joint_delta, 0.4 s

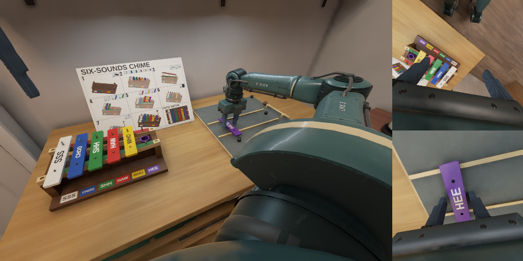R joints 74 93 -81 88 -89 83 18, 350 -586 32, 0 -1 -100, -39 -92 1, 47. L joints 144 11 -102 82 -38 98 -111, 353 -2 369, 0 0 -100, 0 100 0, 110. Torso joints 341. Base. Head -48 38. Camera 87 -64 441, 52 -59 -62, -75 -67 0

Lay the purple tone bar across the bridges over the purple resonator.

R493498495499498490502500 B500500500 E501500
